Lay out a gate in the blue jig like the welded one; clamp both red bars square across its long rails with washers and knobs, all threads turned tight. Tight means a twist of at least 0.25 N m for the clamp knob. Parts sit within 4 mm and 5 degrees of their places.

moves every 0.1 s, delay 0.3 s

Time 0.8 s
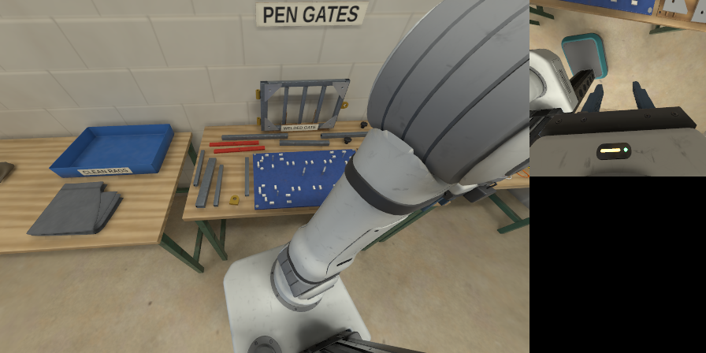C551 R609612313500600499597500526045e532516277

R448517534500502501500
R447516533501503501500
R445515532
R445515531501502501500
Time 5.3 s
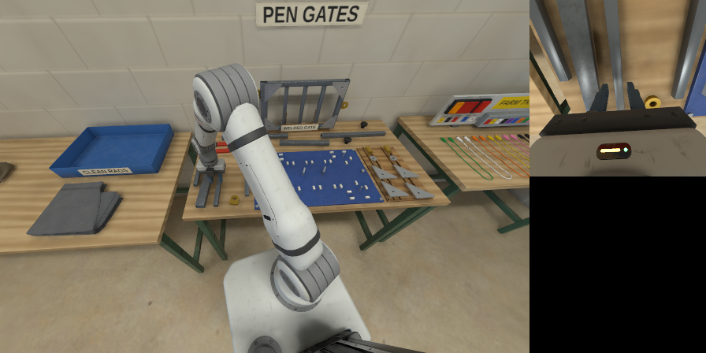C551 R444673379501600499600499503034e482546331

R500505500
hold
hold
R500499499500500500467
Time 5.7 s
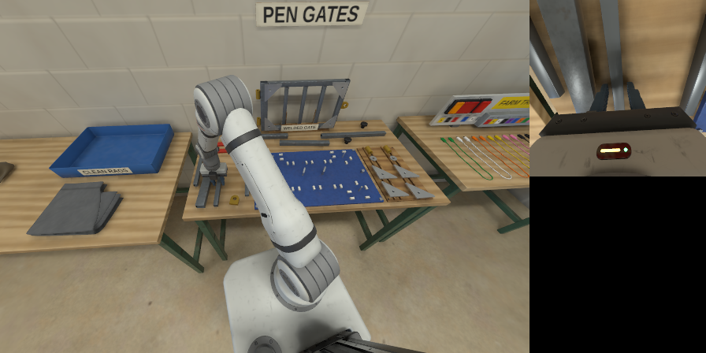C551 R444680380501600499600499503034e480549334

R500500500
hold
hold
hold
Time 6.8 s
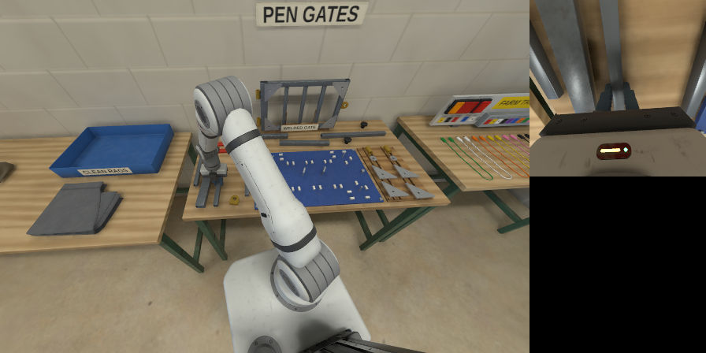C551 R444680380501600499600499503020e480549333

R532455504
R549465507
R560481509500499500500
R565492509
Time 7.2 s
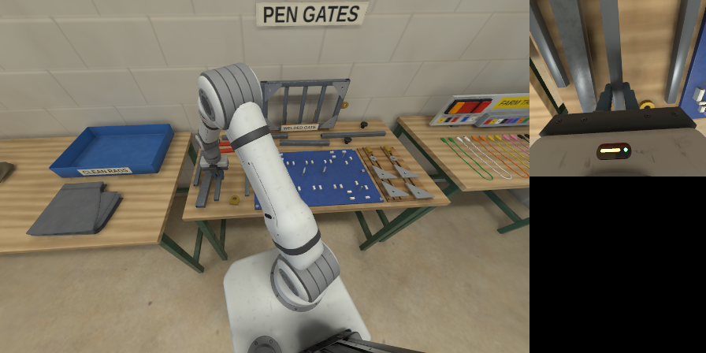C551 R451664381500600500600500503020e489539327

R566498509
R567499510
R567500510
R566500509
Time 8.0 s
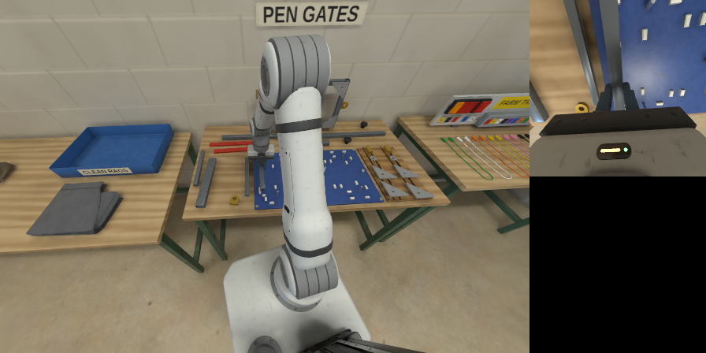C551 R504659388500600499600500505020e515531327

R557509509
R546516507
R529518504
R513514502500499500500
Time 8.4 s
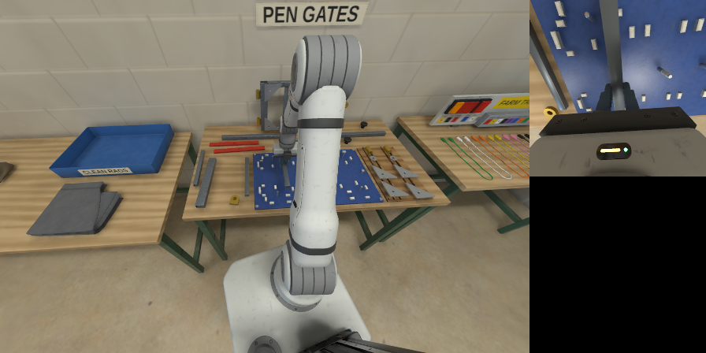C551 R527660392500600499600500505020e525532329

R503508501
hold
hold
hold
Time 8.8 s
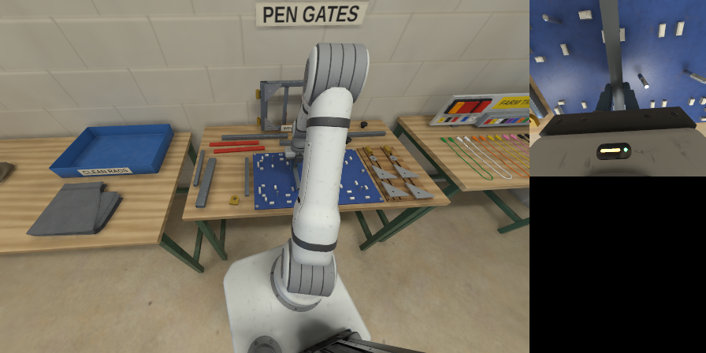C551 R537667393500600499600500506020e532536334

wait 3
R500503499
R500509499
R500515499
R500517500
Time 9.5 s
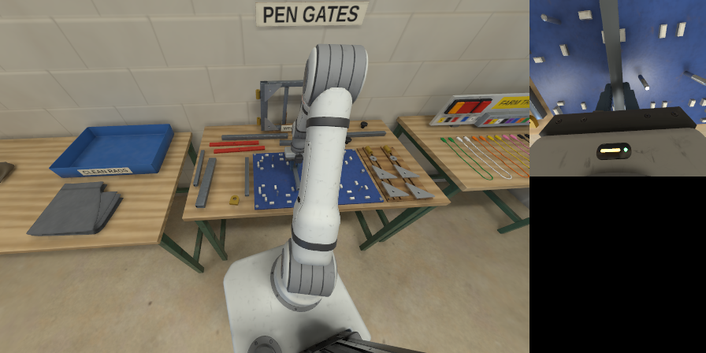C551 R537667393500600499600500506020e532536334

R500516499
R500512500
R500508500
R500506500
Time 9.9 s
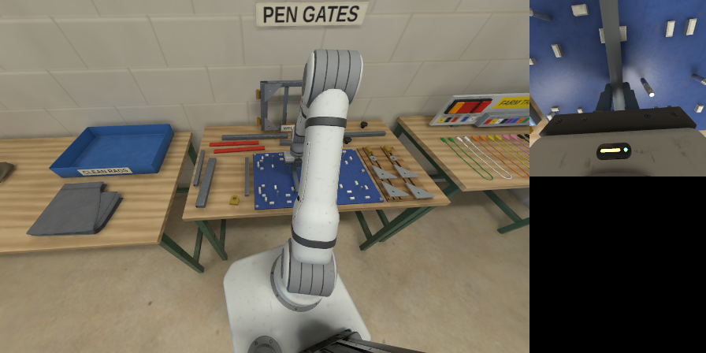C551 R537674393500600499600500506020e532540339

R500504500
R500503500
R500501500
hold
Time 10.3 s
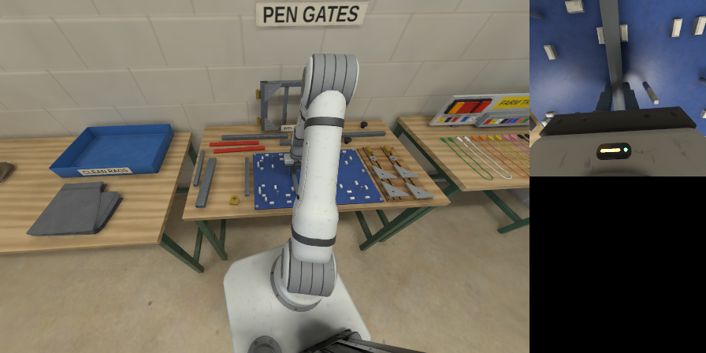C551 R537678393500600499600500506020e532542341

hold
R500500499500500500510
R500500499500500500509
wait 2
R500496500
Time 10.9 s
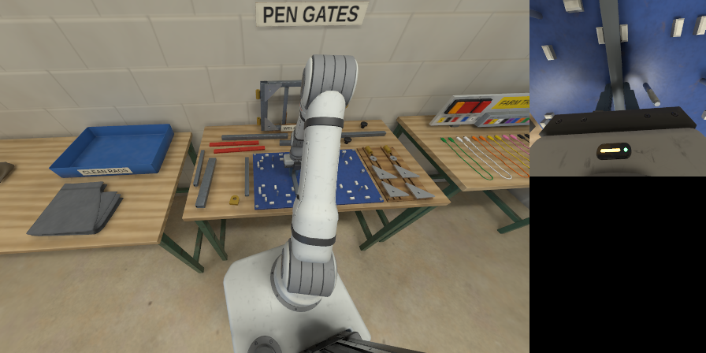C551 R537678393500600499600500506023e532542341

R500489500
R496477500
R489463500
R473460499
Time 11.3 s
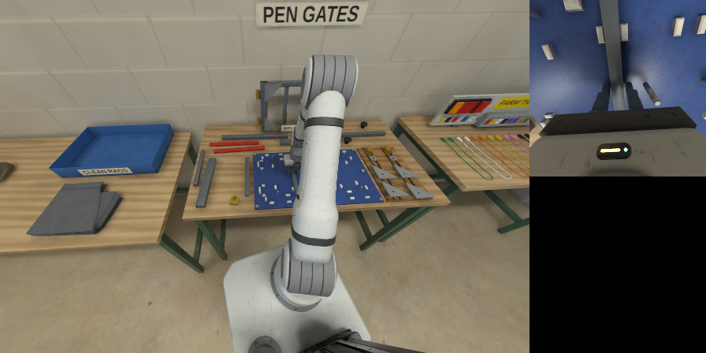C551 R537678393500600499600500506029e532542341

R455469499
R442482499500500500504
R436492499
R435498498
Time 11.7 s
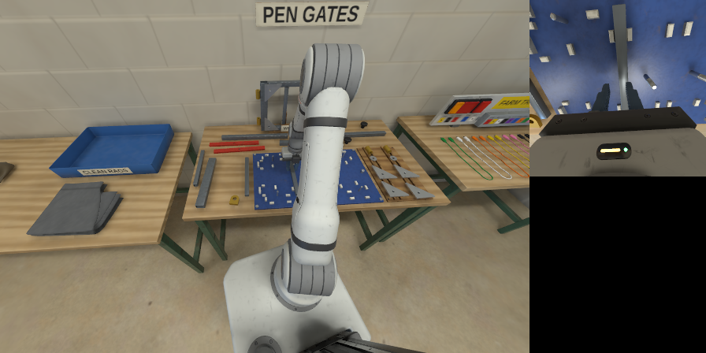C551 R530663393500600499600500506029e526534332

R434500498
R434501499
R434501499
R435501498
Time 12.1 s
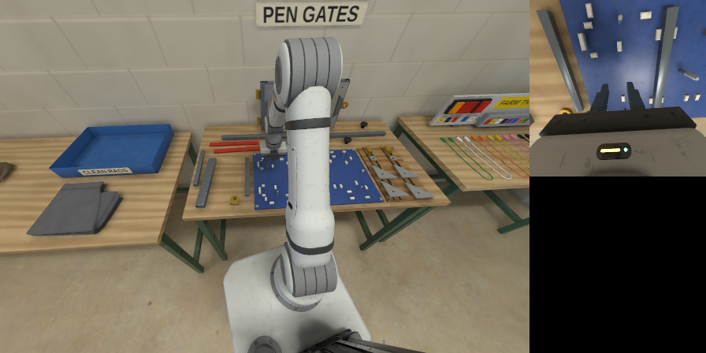C551 R504660392501600500600499506033e513533330

R435500498
R435500498
R434500499
R434500499
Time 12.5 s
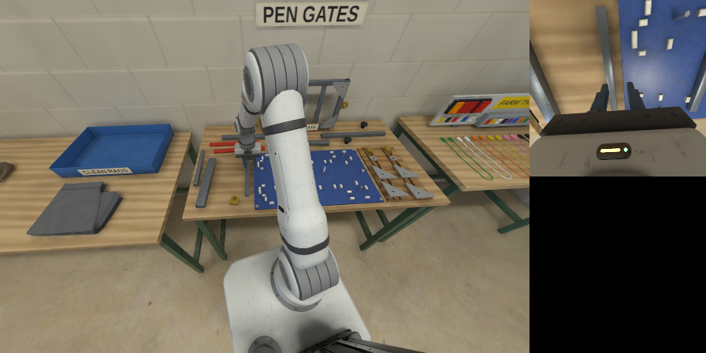C551 R477660392501600500600499506033e500537330

R434500499
R435500499
R435501498
R439503498
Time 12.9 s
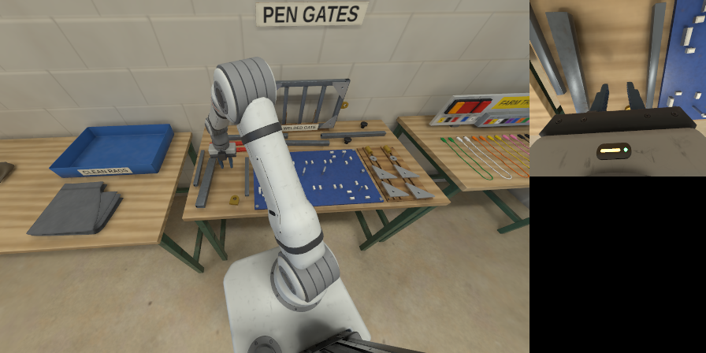C551 R449660391501600500600499506033e486543331

R446507499
R461510500
R478512500
R491509499
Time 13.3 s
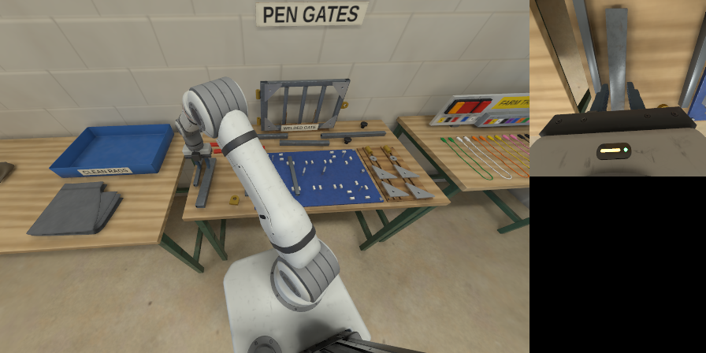C551 R426661391501600499600499506033e476551332

hold
hold
hold
hold
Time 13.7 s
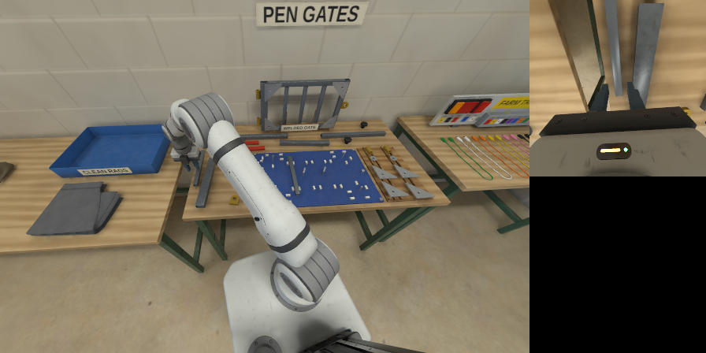C551 R414665391501600500600499506033e469558333

hold
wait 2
R500500505
R500500512
R499503523
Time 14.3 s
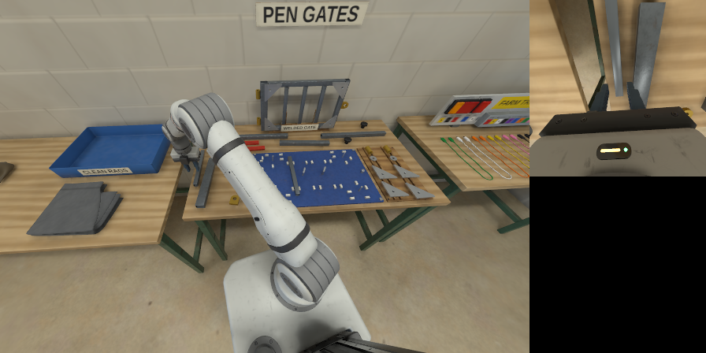C551 R415665391500600500600500506033e469558333

R498506531
R497514535
R498522534
R499528522
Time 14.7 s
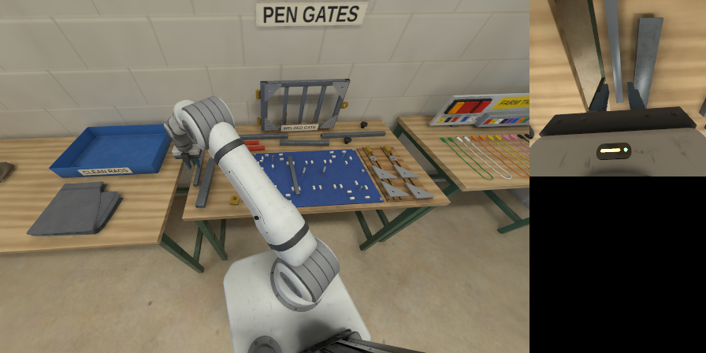C551 R414667399501600499600499506033e468564338

R500529510
R500522502
R499513500
hold
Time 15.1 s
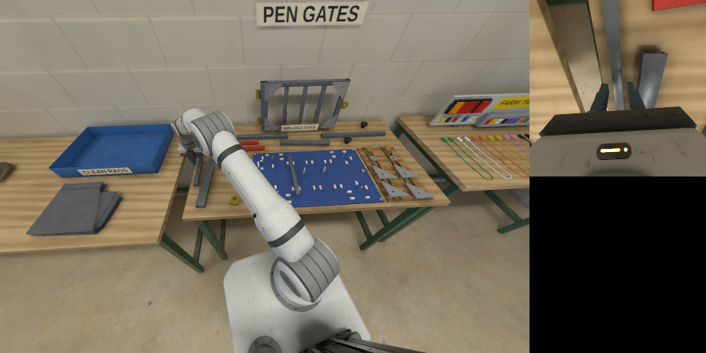C551 R414677409501600499600499506033e467577345

hold
R500499500
R500500500500500500467
hold
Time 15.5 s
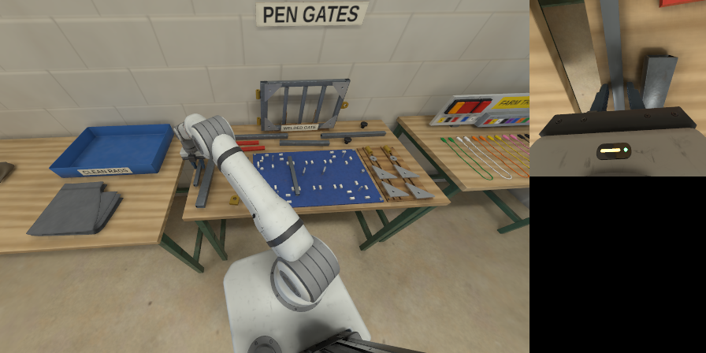C551 R414681409500600500600500506033e466579346

hold
hold
hold
hold
hold
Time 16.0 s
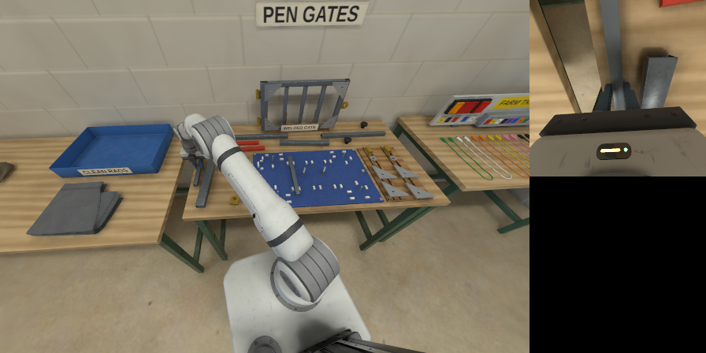C551 R413681409500600499600500506020e466579346

hold
R501492500
R502482500
R507465500
R516454498
R533454497
R550465495
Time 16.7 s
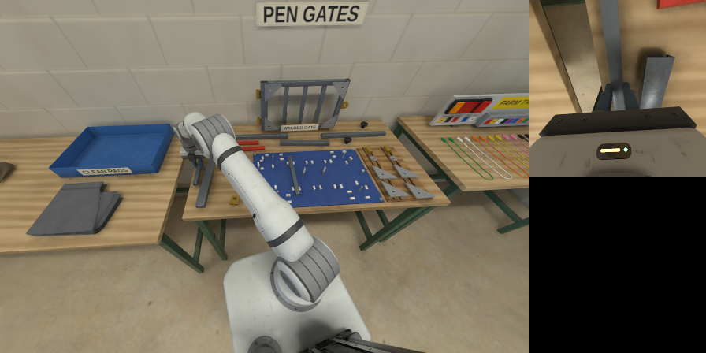C551 R414676409501600499600499506020e468574344

R561480494
R565492494
R567498493
R568499494
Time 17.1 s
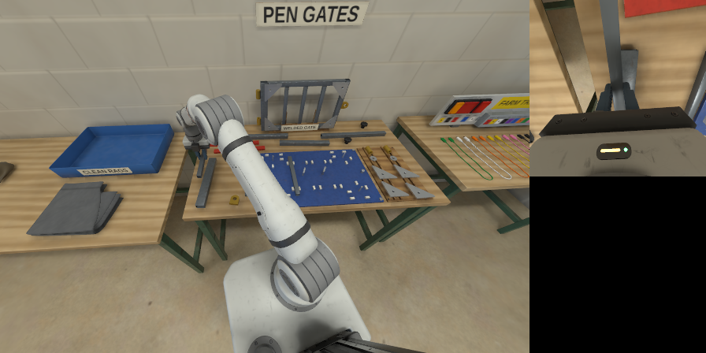C551 R429660407500600500600500506020e479556340

R567498493
R567499493
R567499494
R567499494
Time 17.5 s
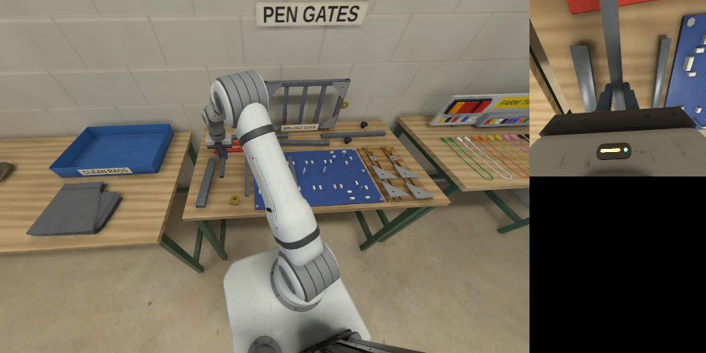C551 R457660405500600500600500506020e494545337

R566499494
R566499494
R567499494
R567499494
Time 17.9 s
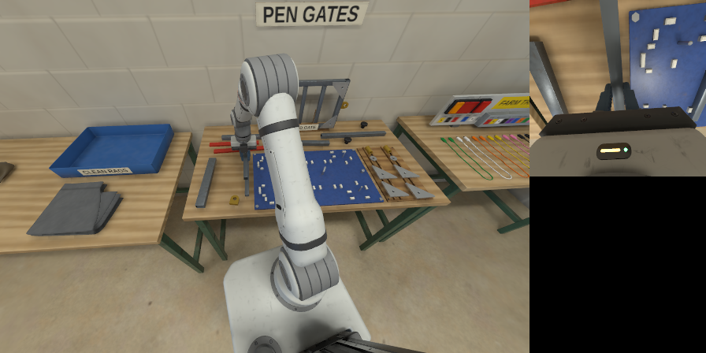C551 R485659402500600500600500506020e508538335

R567499494
R566499494
R567499494
R567499494
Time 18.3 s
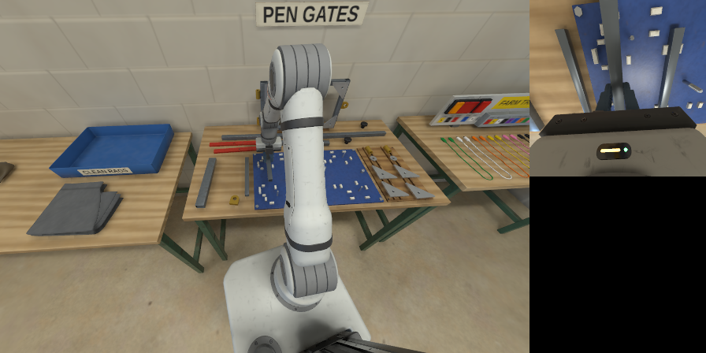C551 R512659399500600500600500506020e521535333

R567499494
R565501495
R558508496
R547515497
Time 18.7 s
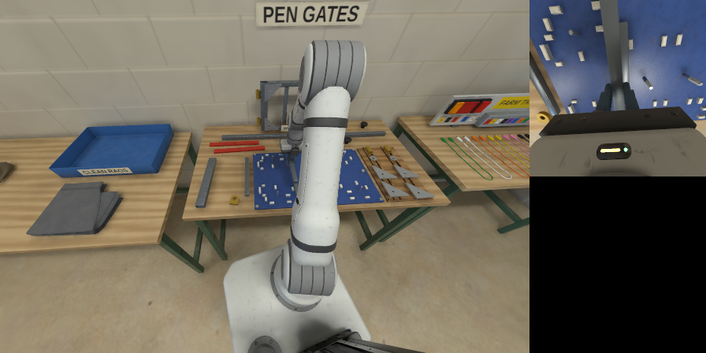C551 R539660396499600500600501506020e534534331

R528517498
R512514500
R503507500
hold
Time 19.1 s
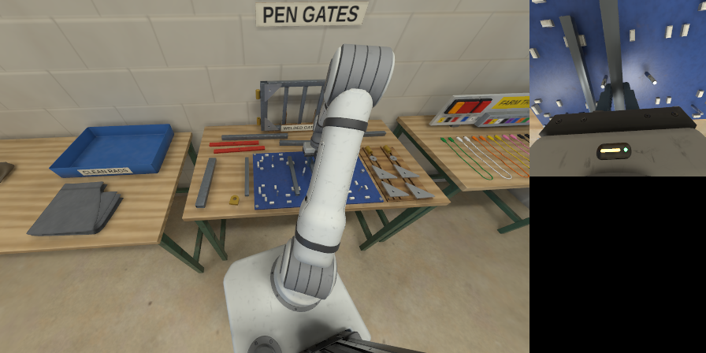C551 R561664394499600499600501506020e544538334

R500499500
hold
hold
hold
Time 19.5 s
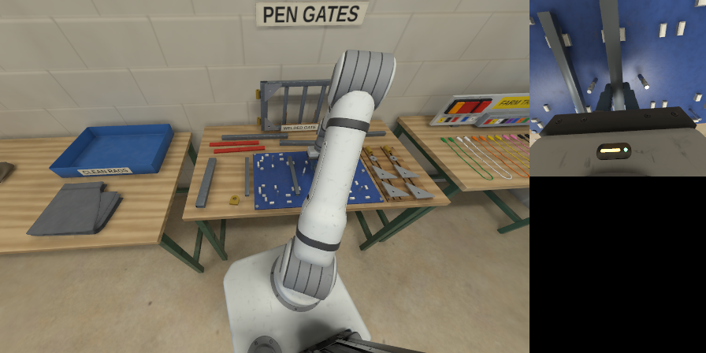C551 R563667394500600500600500506020e545539335

hold
R500504500
R500509500
R500515500
R500518500
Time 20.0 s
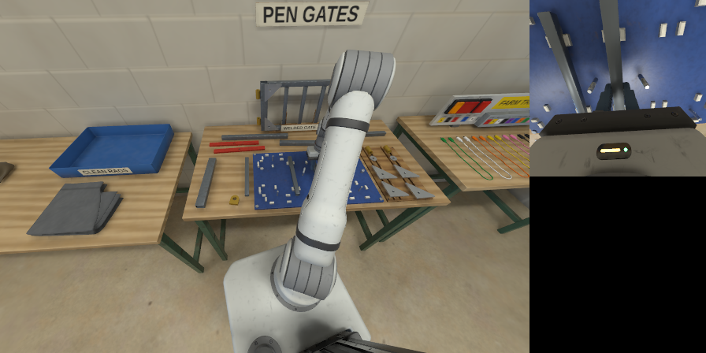C551 R563667394500600500600500506020e545539335

R500516500
R500512500
R500508500
R500506500
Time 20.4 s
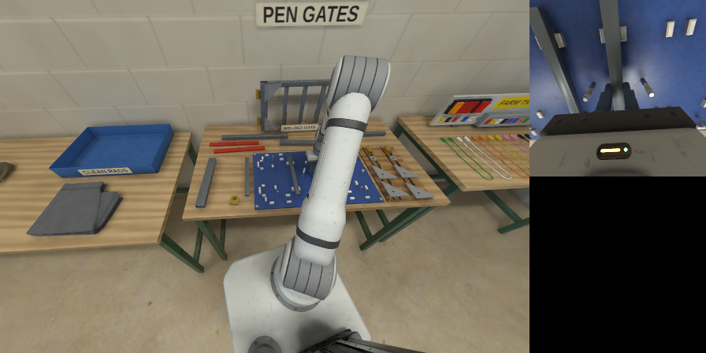C551 R563675394500600499600500506020e546543339

R500504500
R500503500
hold
hold
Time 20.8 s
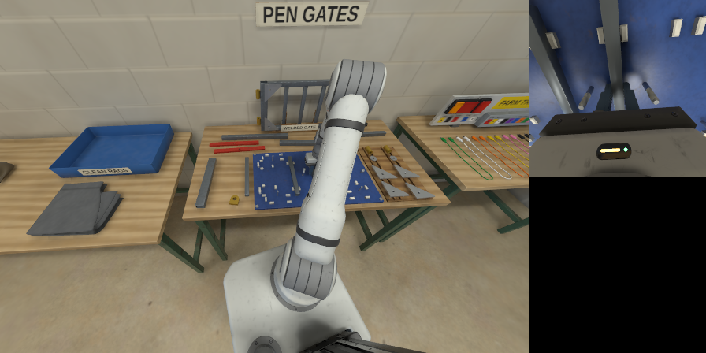C551 R563678395500600499600500506020e546544341

R500500499500500500510
R500500499500500500509
hold
R500500500
R500499500
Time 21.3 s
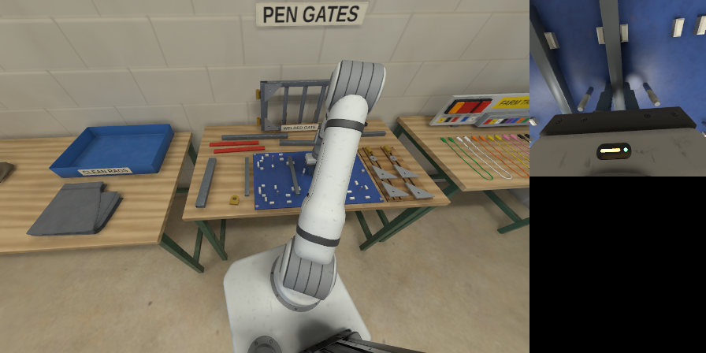C551 R563678395500600499600500506020e546545341

R500493500
R500485500
R499470500
R495459501
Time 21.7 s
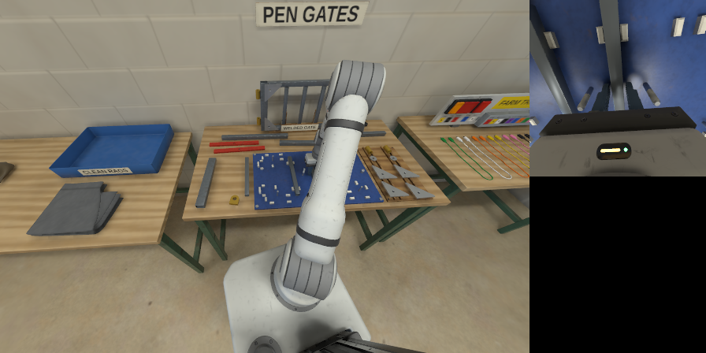C551 R563677394500600499600500506029e546544341

R477462504
R455475507500500500504
R441489510
R438496511
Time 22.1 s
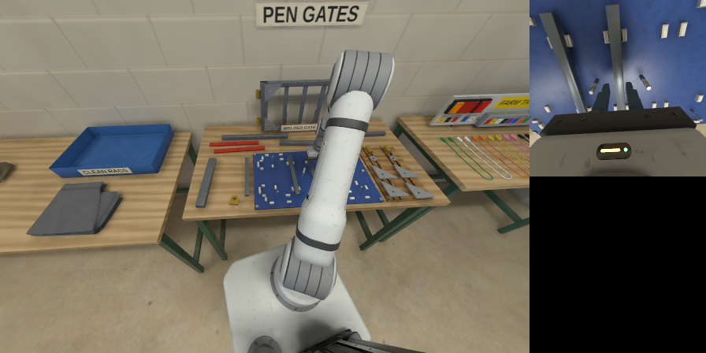C551 R559663396500600500600500506029e542537334

R439499510
R438500510
R438500510
R438500510
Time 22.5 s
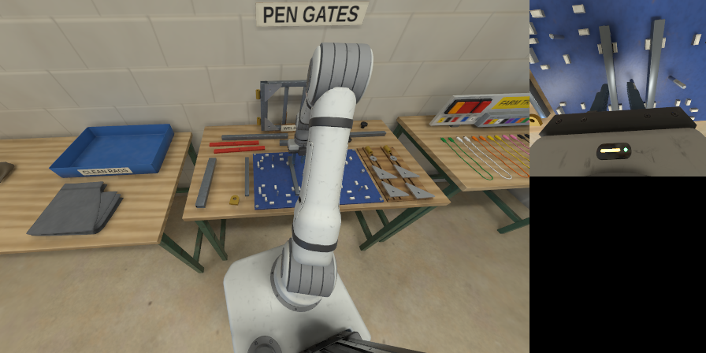C551 R535660400500600500600500506033e530536334

R438500511500500501500
R438500510
R438501510
R440502510
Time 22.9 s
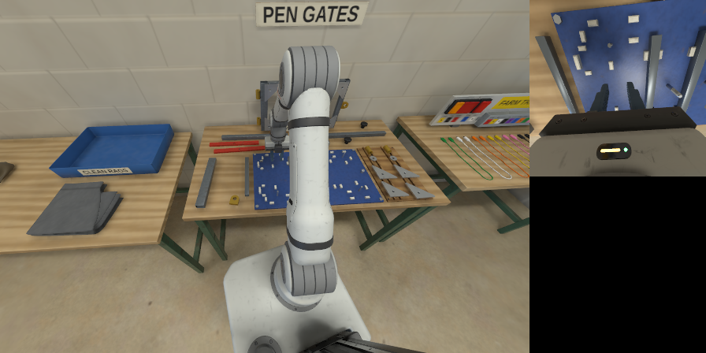C551 R509660404501600499600500506033e517538337

R446506509
R456509508
R473511505
R487510502
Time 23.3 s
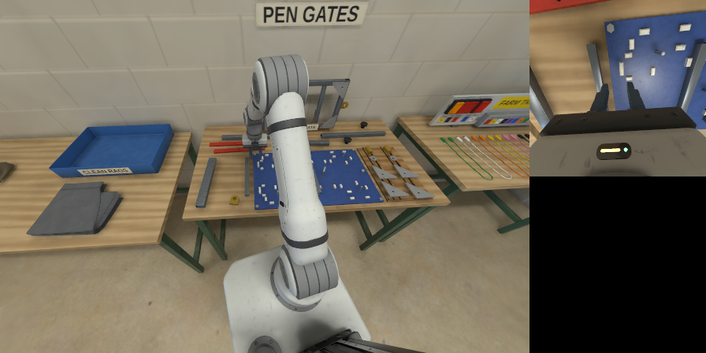C551 R487661408500600499600500506033e508542339

R497506500
hold
R500500500
hold
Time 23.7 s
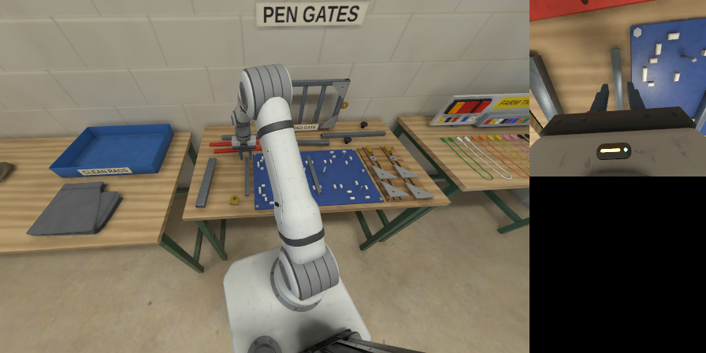C551 R477665409500600499600500506033e501547342

hold
hold
hold
R501500495
R501500489
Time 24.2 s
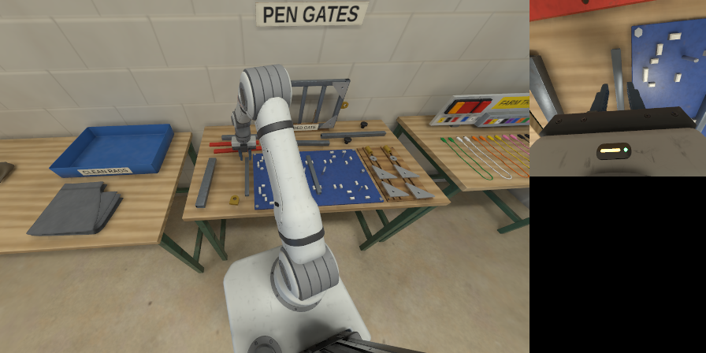C551 R477666410500600499600500506033e501547342

R501502480
R502506472
R503515469
R503524471
R501529482
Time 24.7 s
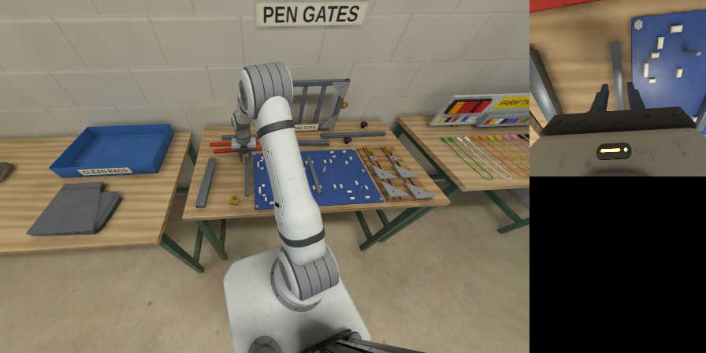C551 R477666404500600499600500506033e501544339

R500528492
R500520498
R500511500
R500504500
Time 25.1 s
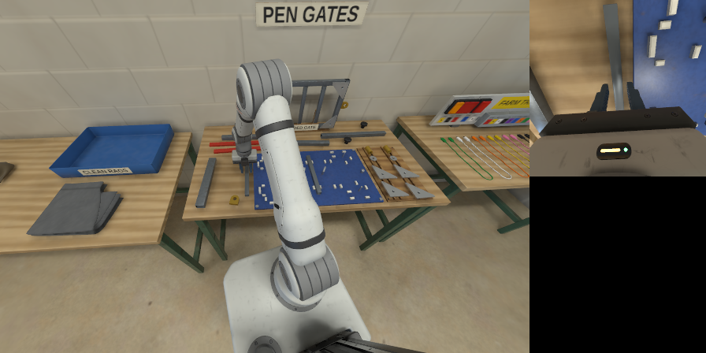C551 R478674394500600500600500506033e500544339

hold
hold
R500500500500500500467
hold
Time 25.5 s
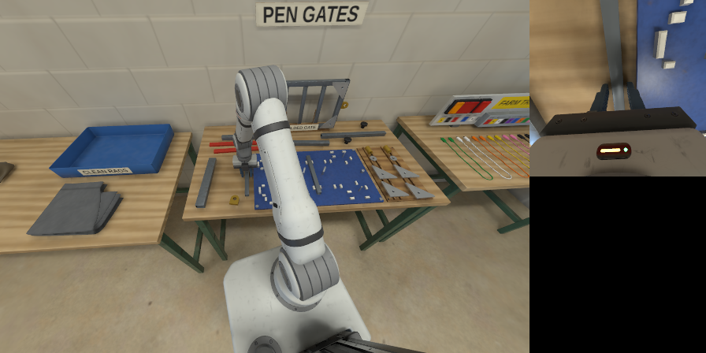C551 R478681394500600499600500506033e499547342

hold
hold
hold
hold
hold
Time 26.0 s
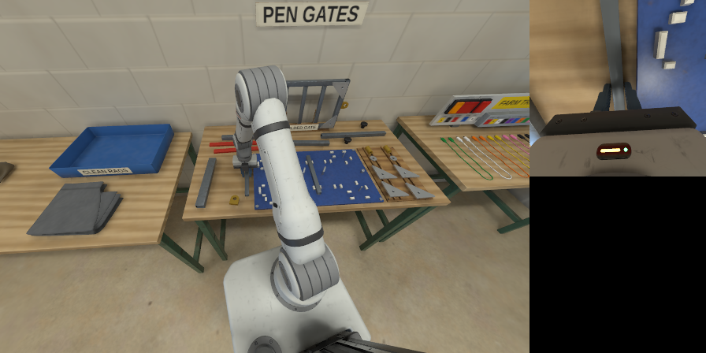C551 R478681394500600499600500506020e499547342

hold
R500493500
R501484500
R505469500
R512458500
R527456501
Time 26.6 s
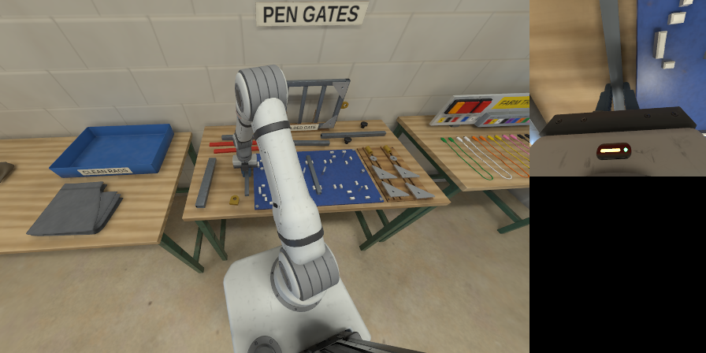C551 R478678394500600499600500506020e499546340

R542463501
R554477501
R560489501
R562497501
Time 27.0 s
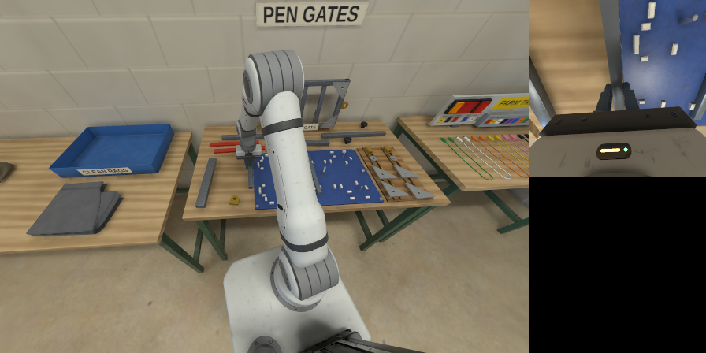C551 R488662394500600499600500506020e508536332

R563499501
R563500501
R563500501
R562499502
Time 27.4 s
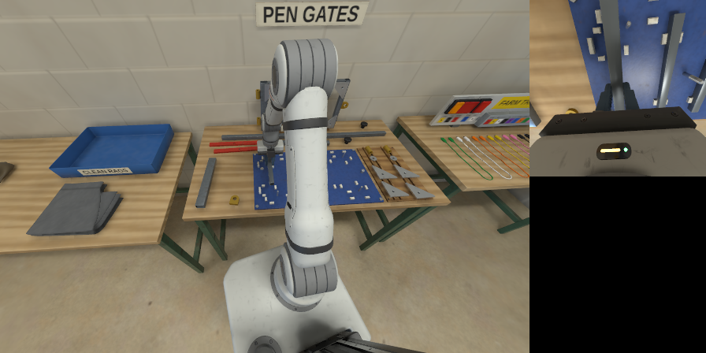C551 R513659395499600499600501506020e520533330

R562499502
R563499502
R563500501
R563500501
